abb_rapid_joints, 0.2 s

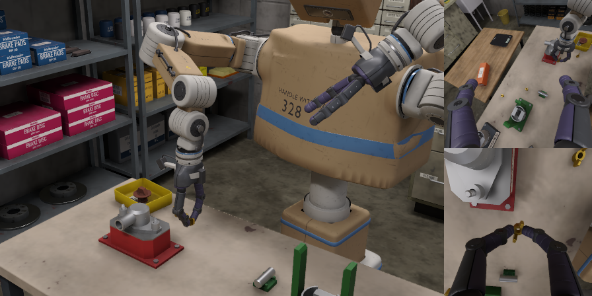R joints 106 9 -111 93 -70 13 -18, 396 -118 883, 1 0 -100, -98 -20 -1, 9, tips 0 -13 146, 0 13 146. L joints 135 59 -75 130 -70 18 -146, 379 190 1219, 58 -52 -62, -76 -62 -20, 126, tips 0 75 146, 0 -74 147. Torso joints 470. Base. Camera 1113 687 1526, -66 -64 -40, -70 71 1
T_ROB_R: MoveAbsJ [106.2,9.1,-111.2,93.2,-70.0,12.6,-17.6], vmax, fine, tool0;
T_ROB_R: g_MoveTo 9.2;
T_ROB_R: Set_thumb [0.0,-13.1,145.6];
T_ROB_R: Set_index [0.0,12.8,146.0];
T_ROB_L: MoveAbsJ [134.9,59.4,-75.5,130.5,-70.2,18.3,-146.2], vmax, fine, tool0;
T_ROB_L: g_MoveTo 126.1;
T_ROB_L: Set_thumb [0.0,74.6,146.0];
T_ROB_L: Set_index [0.0,-74.1,146.5];
Set_torso [469.6];
Set_base [0.0,0.0,0.0];

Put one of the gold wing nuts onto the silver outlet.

T_ROB_R: MoveAbsJ [109.7,10.9,-112.2,85.0,-72.0,18.7,-24.5], vmax, fine, tool0;
T_ROB_R: g_MoveTo 0.0;
T_ROB_R: Set_thumb [0.0,2.5,138.8];
T_ROB_R: Set_index [0.0,-9.5,134.7];
Set_base [0.1,0.1,0.0];
